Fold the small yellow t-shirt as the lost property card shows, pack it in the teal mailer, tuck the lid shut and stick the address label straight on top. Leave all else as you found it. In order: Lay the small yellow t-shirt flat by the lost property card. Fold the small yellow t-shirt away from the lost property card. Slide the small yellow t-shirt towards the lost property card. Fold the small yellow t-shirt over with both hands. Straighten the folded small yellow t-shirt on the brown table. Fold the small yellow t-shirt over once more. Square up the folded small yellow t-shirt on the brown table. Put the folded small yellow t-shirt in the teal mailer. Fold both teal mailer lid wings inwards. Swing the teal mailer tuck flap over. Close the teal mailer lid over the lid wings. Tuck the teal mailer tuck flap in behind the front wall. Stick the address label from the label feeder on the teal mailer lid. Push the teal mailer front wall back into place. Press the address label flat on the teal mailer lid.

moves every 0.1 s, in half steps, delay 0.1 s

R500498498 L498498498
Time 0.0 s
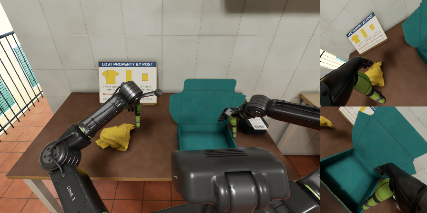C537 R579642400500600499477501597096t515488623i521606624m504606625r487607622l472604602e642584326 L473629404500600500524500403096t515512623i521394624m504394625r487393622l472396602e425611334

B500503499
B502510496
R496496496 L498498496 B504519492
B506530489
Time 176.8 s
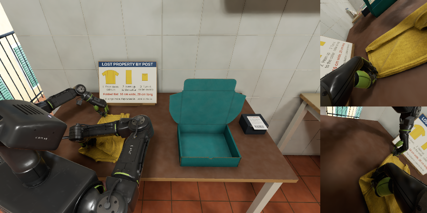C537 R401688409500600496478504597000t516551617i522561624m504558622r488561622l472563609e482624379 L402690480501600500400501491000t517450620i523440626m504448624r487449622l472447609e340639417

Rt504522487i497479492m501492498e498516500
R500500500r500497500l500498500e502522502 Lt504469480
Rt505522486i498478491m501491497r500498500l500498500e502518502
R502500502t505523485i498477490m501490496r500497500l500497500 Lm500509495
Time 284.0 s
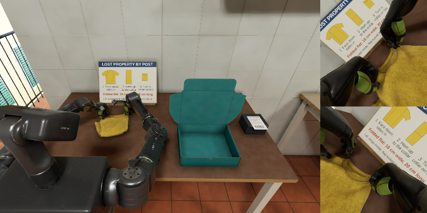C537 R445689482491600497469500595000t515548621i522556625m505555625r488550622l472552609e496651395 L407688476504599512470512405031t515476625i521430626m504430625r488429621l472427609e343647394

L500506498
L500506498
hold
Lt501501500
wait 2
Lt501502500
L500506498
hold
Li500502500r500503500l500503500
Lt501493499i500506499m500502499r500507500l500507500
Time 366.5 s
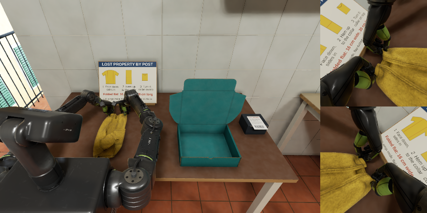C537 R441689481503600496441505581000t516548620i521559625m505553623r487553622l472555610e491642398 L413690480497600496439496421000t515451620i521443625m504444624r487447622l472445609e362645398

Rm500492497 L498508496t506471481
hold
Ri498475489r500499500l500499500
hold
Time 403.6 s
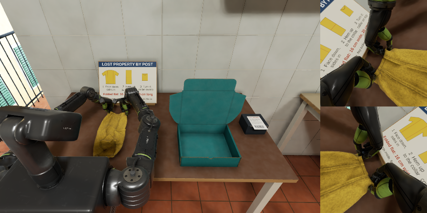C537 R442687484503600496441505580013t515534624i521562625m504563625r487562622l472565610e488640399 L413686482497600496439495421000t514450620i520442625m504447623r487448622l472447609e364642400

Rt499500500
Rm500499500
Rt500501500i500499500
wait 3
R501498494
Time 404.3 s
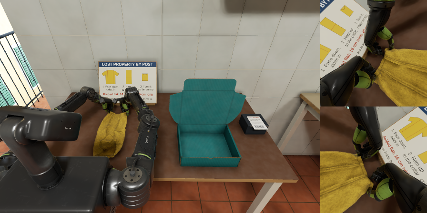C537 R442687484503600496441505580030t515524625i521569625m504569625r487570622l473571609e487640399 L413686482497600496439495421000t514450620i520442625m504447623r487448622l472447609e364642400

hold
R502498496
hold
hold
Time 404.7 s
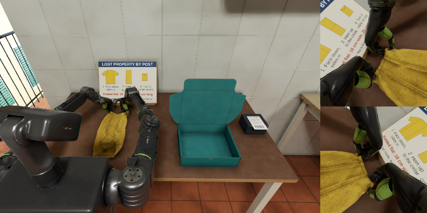C537 R442687484503600496441505581030t515524625i521569625m504569625r487570622l473571609e488640399 L413686482497600496439495421000t514450620i520442625m504447623r487448622l472447609e364642400

R504476498500504502500t500497500i500503500m500503500r500503500l500503500
R510454497502506502500t500494500i500506500m500506500r500506500l500506500
R511446491502508502500i500506500e526474499
R508454483502512502500
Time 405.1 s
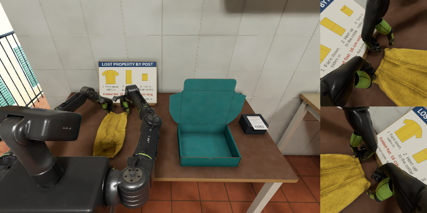C537 R443681484502600497443504582037t515520625i521573625m504573625r487574622l473575609e490638399 L413686482497600496439495421000t514450620i520442625m504447623r487448622l472447609e364642400

R503466459504516502500
R498478432504518504500
R496488412502520504500
R491492404502520502500
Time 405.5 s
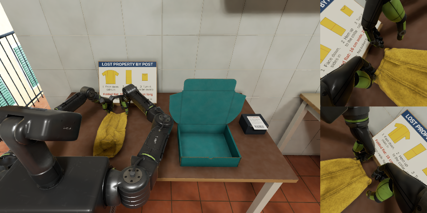C537 R444675474500600499454501589042t515518624i521575625m504575625r487576622l473577609e503636397 L413686482497600496439495421000t514450620i520442625m504447623r487448622l472447609e364642400

R482496407502522502500
R472498413500522500500
R467500417498522500500e502494500
R463502424500522500500
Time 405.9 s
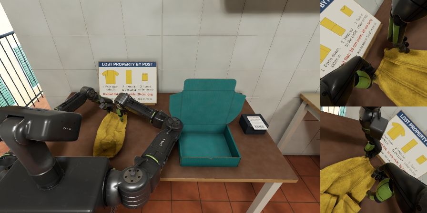C537 R439675455499600502469498595042t515518624i521575625m504575625r487576622l473577609e514638393 L413686482497600496439495421000t514450620i520442625m504447623r487448622l472447609e364642400

R469506435500520500500
R476510448500516500500
R486518463498510500500
R491524475498506500500
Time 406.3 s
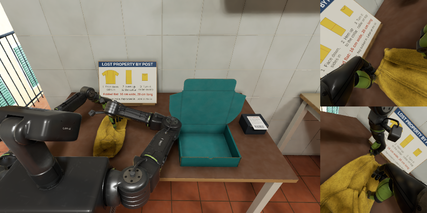C537 R434677442499600503482497598042t515518624i521575625m504575625r487576622l473577609e512638393 L413686482497600496439495421000t514450620i520442625m504447623r487448622l472447609e364642400

R497516488
R500504496500502500500
hold
hold
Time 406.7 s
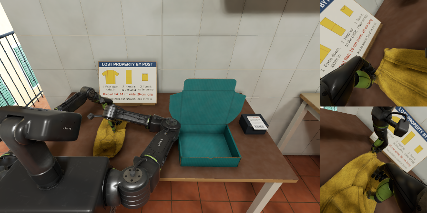C537 R433680440499600502484498599042t515518624i521575625m504575625r487576622l473577609e511640393 L413686482497600496439495421000t514450620i520442625m504447623r487448622l472447609e364642400

hold
hold
hold
R498498498
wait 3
R502502500t500501500i500499500m500499500r500499500l500499500
R502508500t500502500m500500501r500497500l500497500
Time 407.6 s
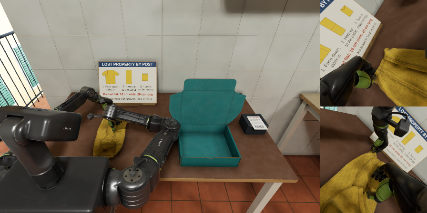C537 R433680440499600502484498599042t515518624i521575625m504575625r487576622l473577609e511640393 L413686482497600496439495421000t514450620i520442625m504447623r487448622l472447609e364642400

R504514500500500498500t501511498i500495499m500498499
R504518498t500503500i500497500m500497500
R502520498t501513498i500494499m500496499
R500520498t499497501i500500501m500499501
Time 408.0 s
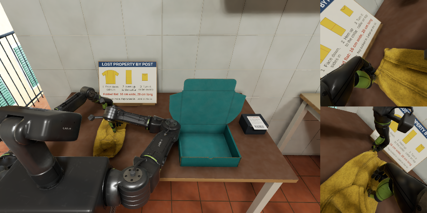C537 R434683440500600502484498599032t516525624i521572625m504573625r487573622l472575609e511641393 L413686482497600496439495421000t514450620i520442625m504447623r487448622l472447609e364642400

R500514498
R500508496
R500504498
R500500498
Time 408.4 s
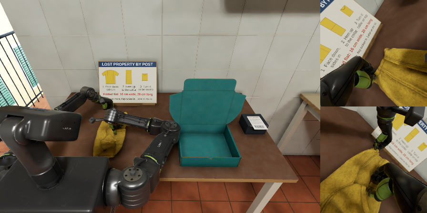C537 R434686440500600502484498599033t515524624i521571626m504572626r487573622l472574609e512643393 L413686482497600496439495421000t514450620i520442625m504447623r487448622l472447609e364642400

hold
hold
Rt500501500i500498500m500499500r500495500l500495500
Rt501509498i500494499m500497499r500493500l500493500
Rt501516496i500490498m500495498
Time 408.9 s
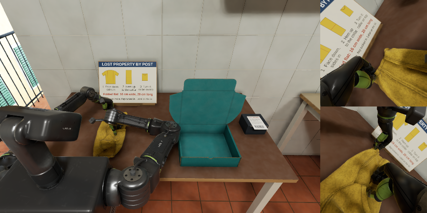C537 R434687440500600502484498599034t515523625i521572626m504572626r487572622l472574609e512644393 L413686482497600496439495421000t514450620i520442625m504447623r487448622l472447609e364642400

Rt502519495i500490497m500494498r500496500l500496500
Rt501516496i499491498m500495499r500497500
Rt502517494i499491497m501494499r500497500l500497500
Rt501515493i499490497m501493498r500497500l500497500
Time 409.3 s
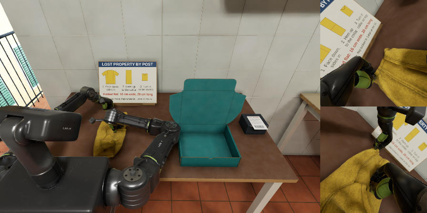C537 R434687440500600502484498599007t517541620i521560623m504566624r487565622l472567609e512644393 L413686482497600496439495421000t514450620i520442625m504447623r487448622l472447609e364642400

Rt502514494i500490497m500493499r500496500l500496500
Rt502516492i500488496m500494499l500497500
Rt503519490i500485495m500495499r500497500l500497500
Rt503522488i499482493m500494498r500496500l500496500
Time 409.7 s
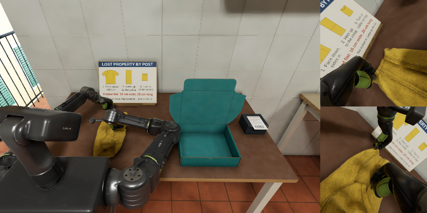C537 R434687440500600502484498599000t516547619i521559624m504558623r487561622l472563609e512644393 L413686482497600496439495421000t514450620i520442625m504447623r487448622l472447609e364642400

hold
Rt504523487i498481492m500493498r500497500l500497500
Rt505525485i499478491m501492498r500497500l500497500
Rt505526484m501492497
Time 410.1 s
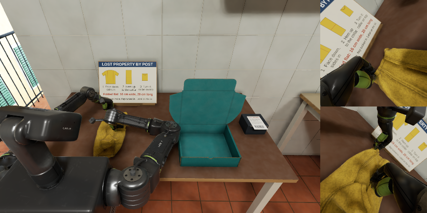C537 R434687440500600502484498599000t515548619i521559624m504557623r487557622l472559609e512644393 L413686482497600496439495421000t514450620i520442625m504447623r487448622l472447609e364642400

Rt506527483i502476490m501491496r500498500
Rt507528483r500498500l501498500
Ri503476489m501490496
Ri501475489
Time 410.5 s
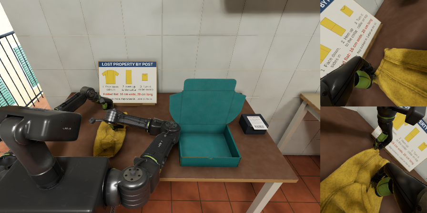C537 R434687440500600502484498599000t514548619i518559625m504557623r487554622l472557609e512644393 L413686482497600496439495421000t514450620i520442625m504447623r487448622l472447609e364642400

Rt506528482r500499500l500499500
Rt506528482m501489495l500499500
Rm501488495r500498500l500498500
hold
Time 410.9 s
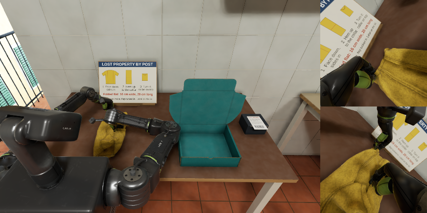C537 R434687440500600502484498599000t514553618i522549622m504557624r487553622l473555609e512644393 L413686482497600496439495421000t514450620i520442625m504447623r487448622l472447609e364642400

Ri497485492m501487494
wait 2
R502490496t507524484i497484492
R503482494502498500500
R505474491r500499500
R505472489m502486494l500499500e510484499
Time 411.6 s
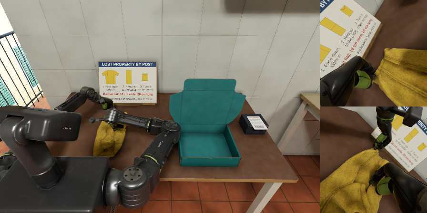C537 R434685440500600502484498599000t514554618i522549623m503558625r487551622l473553609e512643392 L413686482497600496439495421000t514450620i520442625m504447623r487448622l472447609e364642400

R505468487502500502500t507525484e510480499
R504464485504498502500
R504464483506496501500
R504464481508496501500t506525483i497483491
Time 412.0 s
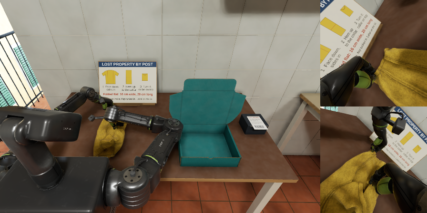C537 R435679438499600504483496598000t514554618i522549623m504558626r487550622l473552609e514639392 L413686482497600496439495421000t514450620i520442625m504447623r487448622l472447609e364642400

R504464479508494501500m501485493
R504466479508494501500
R502470482506496501500
R502474484504496500500
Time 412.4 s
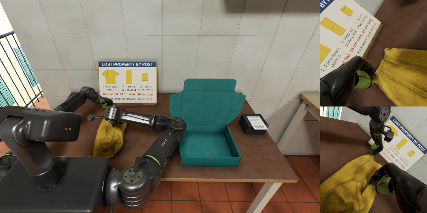C537 R436672434498600509480490597000t514554619i522549623m504558626r487550622l473552609e518637391 L413686482497600496439495421000t514450620i520442625m504447623r487448622l472447609e364642400

R500478486504496500500
R501484490
R499492494
R500496496
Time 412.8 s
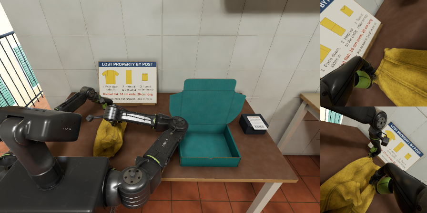C537 R436667431497599513477487596000t514554618i522549623m504558626r487550622l473552609e519635390 L413686482497600496439495421000t514450620i520442625m504447623r487448622l472447609e364642400

hold
R500498498502500500500
hold
hold
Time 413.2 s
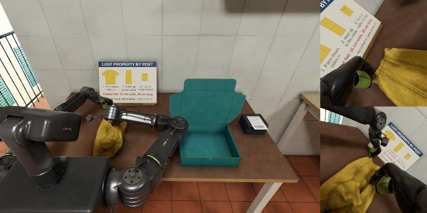C537 R436667431497599513477486596000t514554618i522549623m504558626r487550622l473552609e519635390 L413686482497600496439495421000t514450620i520442625m504447623r487448622l472447609e364642400

hold
R503494492502496502500
R508492485504494502500
R514488478506492503500
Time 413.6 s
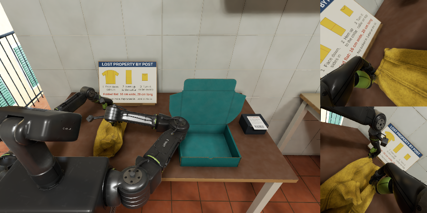C537 R437667430496599515475485596000t514554618i522549623m504558626r487550622l473552609e520635390 L413686482497600496439495421000t514450620i520442625m504447623r487448622l472447609e364642400

R517484472508488503500
R519484470508488503500
R517484470508488503500
R513488476506490501500
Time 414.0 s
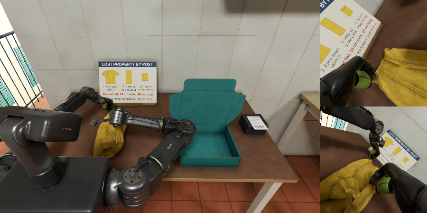C537 R441664425493598520468479593000t514554618i522549623m504558626r487550622l473552609e526635385 L413686482497600496439495421000t514450620i520442625m504447623r487448622l472447609e364642400

R508492483504494502500e517496486
Re511496493
R500496496502498500500
hold
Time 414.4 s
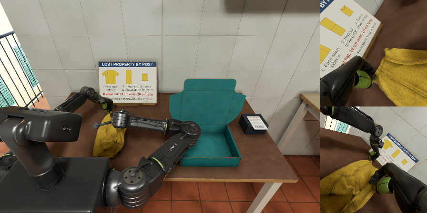C537 R442662423491597522465476591000t514554618i522549623m504558626r487550622l473552609e531635382 L413685482497600496439495421000t514450620i520442625m504447623r487448622l472447609e364642400

hold
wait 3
R490494497500498500500
R479492494500494500500
R471490491500490500500
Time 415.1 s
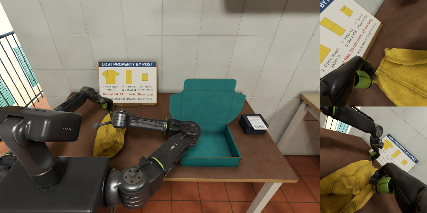C537 R442662423491597523464476590000t514554618i522549623m504559626r487550622l473552609e530635382 L413686482497600496439495421000t514450620i520442625m504447623r487448622l472447609e364642400

R465492490500488500500
R461494492500486500500
R459496493500484500500
R461500490498484500500
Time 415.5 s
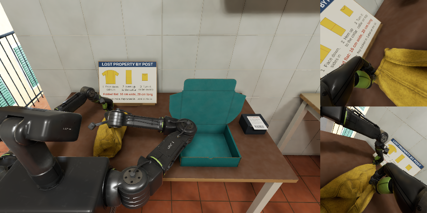C537 R435661421489597521456476587000t514555618i522549623m504558626r487550622l473552609e526634386 L413686482497600496439495421000t514450620i520442625m504447623r487448622l472447609e364642400

R461506492498482498500
R461516494498482498500r500499500
R461522496498482498500e479508512
R464526498498482498500e483508510
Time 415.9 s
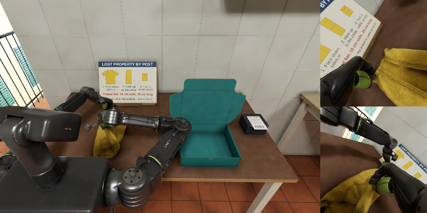C537 R427662420488597519447477581000t514555618i522549623m504558626r487550622l473552609e521635389 L413686482497600496439495421000t514450620i520442625m504447623r487448622l472447609e364642400

R466526498498482500500
R468528498498482500500
R472530501500484498500
R472530501500484498500
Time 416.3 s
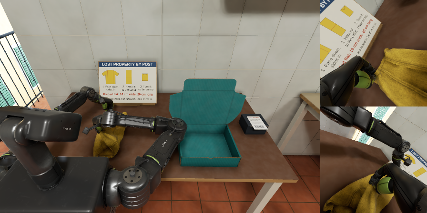C537 R419668419486598515436480574000t514555618i522549623m504558626r487549622l473552609e517638391 L413685482497600496439495421000t514450620i520442625m504447623r487448622l472447609e364642400

R474532501498484498500
R478530502498486498500
R482526502498490498500
R486520502500492500500
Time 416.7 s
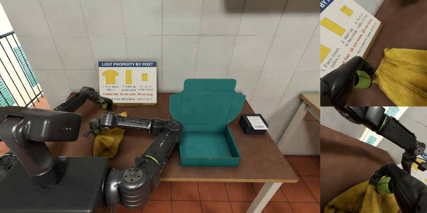C537 R413676420486598512426482565000t514555618i522548623m504559626r487549622l473552609e514641392 L413686482497600496439495421000t514450620i520442625m504447623r487448622l472447609e364642400

R490516501500494500500
R496508498500496500500
hold
Rt507524483
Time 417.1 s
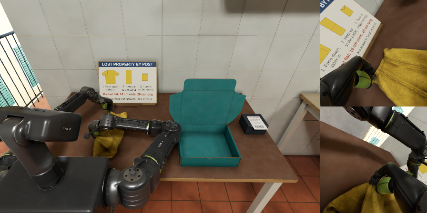C537 R411680421486598511423483562000t514555618i522548623m504559626r487549622l473552609e512643392 L413686482497600496439495421000t514450620i520442625m504447623r487448622l472447609e364642400

hold
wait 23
R498502498
R498506498
R498510496
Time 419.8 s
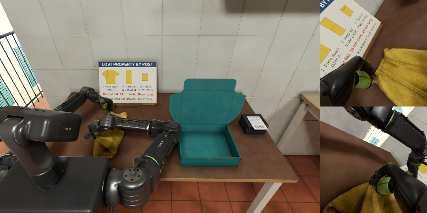C537 R411680421486598511423483562000t514555618i521548623m504559626r487549622l473552609e512643392 L413686482497600496439495421000t514450620i520442625m504447623r487448622l472447609e364642400

R498512496t507523484
R496512496t505514491i498490495m501488495r500502500l500502500
R494510499t503494501i500503500m500496497r500508500l499507501
R492506503t502475506i501516502m500506499r500515500l500514500
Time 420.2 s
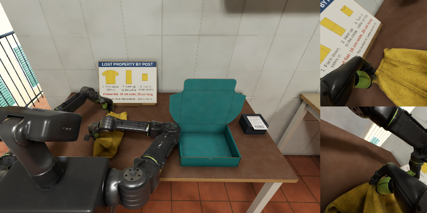C537 R410683420486598511423483562000t513555618i521548623m504559626r487550622l473552609e512645392 L413686482497600496439495421000t514450620i520442625m504447623r487448622l472447609e364642400

R491502505t504477507i501513503m501502499r501509500l499509500
R490498503t505467507i501519503m501509499r500511500l499511500
R492498503t503482503m500506500l500507500
Rt500493500i500506500l501505500
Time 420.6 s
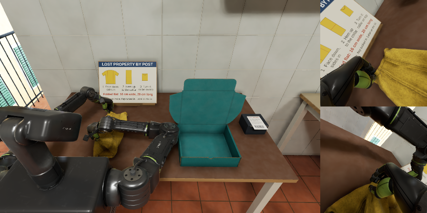C537 R409684421486598511423483562010t514536624i521560625m504562625r488562622l472564609e510646393 L413686482497600496439495421000t514450620i520442625m504447623r487448622l472447609e364642400

Rt499502499m500501500r500502500
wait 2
Rt500501500
R500494498t500498500i500502500m500502500r500502500l500502500
R498474498500502498500
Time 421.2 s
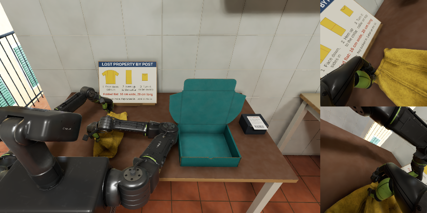C537 R408684422486598511423483562027t515526624i521568625m504568625r487568622l472570609e510646393 L413686482497600496439495421000t514450620i520442625m504447623r487448622l472447609e364642400

R498454500498504496500t500496500i500503500m500503500r500504500l500504500e487462511
R500452504495508494500
R506460513495512494500i500502500
R525472529495516494500
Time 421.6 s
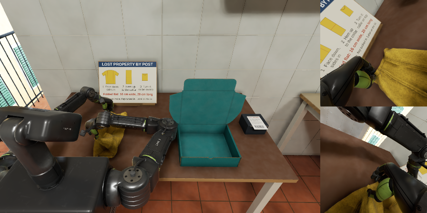C537 R408677422489599510425485565033t515523624i521570625m504571625r487571622l472573609e508640395 L413686482497600496439495421000t514450620i520442625m504447623r487448622l472447609e364642400

R550480547493518495500
R569486561493520495500
R578488570493520495500
R575492572495518494500
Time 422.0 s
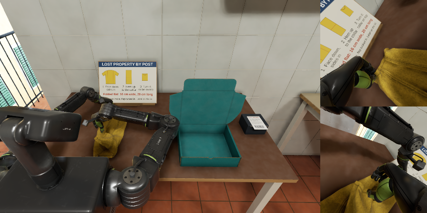C537 R417673432494600506434492574034t515522624i521571625m504571625r487572622l472574609e511636394 L413686482497600496439495421000t514450620i520442625m504447623r487448622l472447609e364642400

R569496573495516494500
R559498574495512494500
R553498575495506494500e496488502
R545500577496502496500
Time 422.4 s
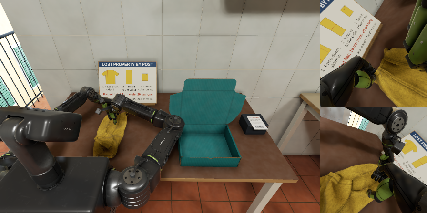C537 R433672448498600502443497582034t515522624i521571625m504571625r487572622l472574609e515635392 L413686482497600496439495421000t514450620i520442625m504447623r487448622l472447609e364642400

R541502580496502496500
R533508581
R521508580498500496500
R508512572498498496500
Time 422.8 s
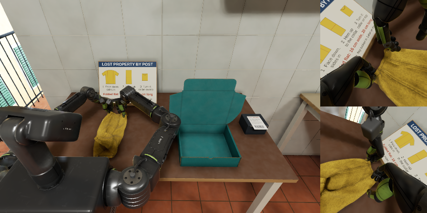C537 R442673465501600498444502583034t515522624i521571625m504571625r487572622l472574609e510634394 L413686482497600496439495421000t514450620i520442625m504447623r487448622l472447609e364642400

R499516561498496498500
R495518547500496498500
R494514533
R496508517
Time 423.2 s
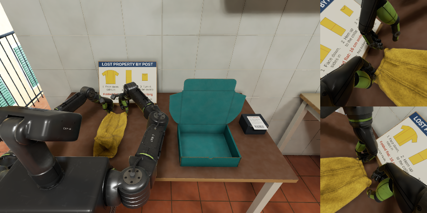C537 R443676478502600495442505581034t515522624i521571625m504571625r487572622l472574609e496634399 L413686482497600496439495421000t514450620i520442625m504447623r487448622l472447609e364642400

hold
R502498498500500500500
R502496498
hold
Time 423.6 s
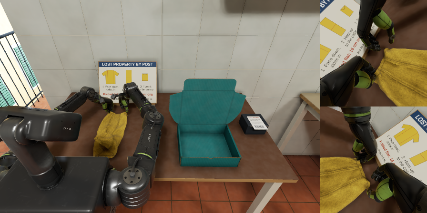C537 R442678482503600496442505581034t515522624i521571625m504571625r487572622l472574609e492634399 L413686482497600496439495421000t514450620i520442625m504447623r487448622l472447609e363642400

R498498498
R496502498
R494506501
R491512505502498500500
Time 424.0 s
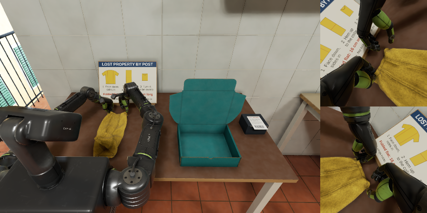C537 R442678482503600496442505581034t515522624i521571625m504571625r487572622l472574609e492634399 L413686482497600496439495421000t514450620i520442625m504447623r487448622l472447609e364642400

R489518505
R490520503
R492522501
R496522500
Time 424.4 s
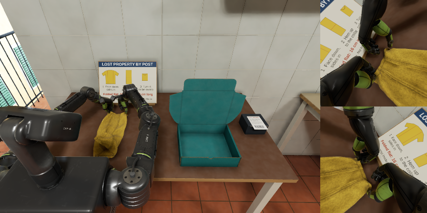C537 R440682484503600496441505580034t515522624i521571625m504571625r487572622l472574609e488636400 L413686482497600496439495421000t514450620i520442625m504447623r487448622l472447609e364642400

R498522500
R498516498
R500510496
R500504496
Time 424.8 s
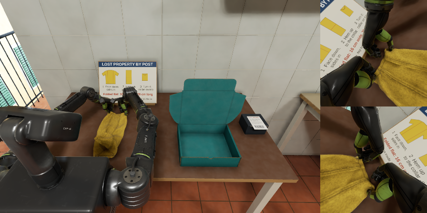C537 R439687484503600496441505580034t515522624i521571625m504571625r487572622l472574609e486638399 L413686482497600496439495421000t514450620i520442625m504447623r487448622l472447609e364642400

hold
hold
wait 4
R502496496
hold
